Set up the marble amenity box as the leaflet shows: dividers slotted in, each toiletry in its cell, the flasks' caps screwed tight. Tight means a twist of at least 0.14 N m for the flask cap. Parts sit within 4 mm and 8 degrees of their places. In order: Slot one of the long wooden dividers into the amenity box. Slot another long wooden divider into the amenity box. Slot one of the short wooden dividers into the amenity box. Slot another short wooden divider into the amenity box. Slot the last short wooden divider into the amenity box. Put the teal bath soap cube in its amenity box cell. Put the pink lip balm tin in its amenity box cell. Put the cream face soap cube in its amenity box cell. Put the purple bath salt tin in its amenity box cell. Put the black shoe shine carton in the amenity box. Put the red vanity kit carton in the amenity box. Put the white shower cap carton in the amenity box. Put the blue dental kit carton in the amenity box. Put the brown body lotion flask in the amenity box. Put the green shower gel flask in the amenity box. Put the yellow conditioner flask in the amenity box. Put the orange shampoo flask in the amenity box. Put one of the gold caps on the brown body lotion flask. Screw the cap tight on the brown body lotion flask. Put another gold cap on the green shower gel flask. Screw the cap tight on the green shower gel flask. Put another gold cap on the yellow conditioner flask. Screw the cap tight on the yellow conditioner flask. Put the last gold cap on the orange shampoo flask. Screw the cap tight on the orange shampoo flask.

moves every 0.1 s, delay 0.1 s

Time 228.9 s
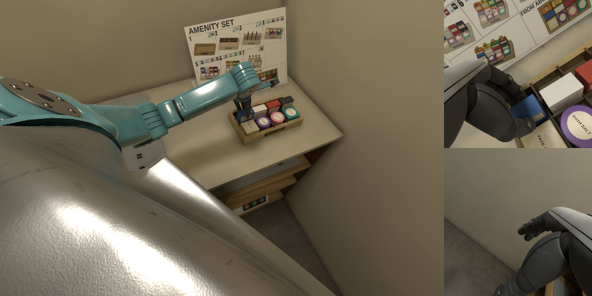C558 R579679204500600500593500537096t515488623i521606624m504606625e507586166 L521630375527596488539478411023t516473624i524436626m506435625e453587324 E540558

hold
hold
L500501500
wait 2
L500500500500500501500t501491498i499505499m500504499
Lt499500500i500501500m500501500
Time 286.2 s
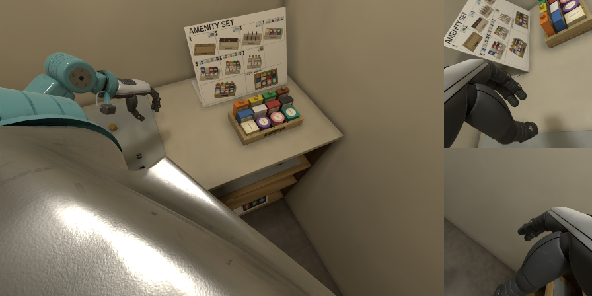C558 R579679204500600500593500537096t515488623i521606624m504606625e507586166 L438606352501600500436500423037t515479625i524428625m506427626e392571271 E540558

L491501496
L497501499
hold
L500500500
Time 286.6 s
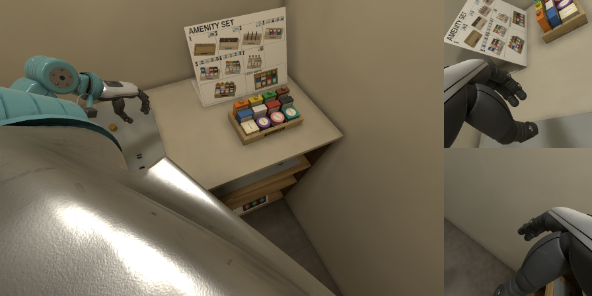C558 R579679204500600500593500537096t515488623i521606624m504606625e507586166 L435606351500600500436500424037t515479625i524428625m506427626e391570269 E540558

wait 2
Re504499493
Re507499488
Re508499488
hold
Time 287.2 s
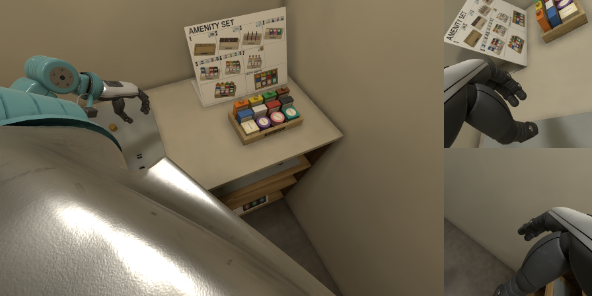C558 R579679204500600500593500537096t515488623i521606624m504606625e509586163 L435606351500600500436500423037t515479625i524428625m506427626e391570269 E540558

hold
hold
hold
B500500496
B500500486
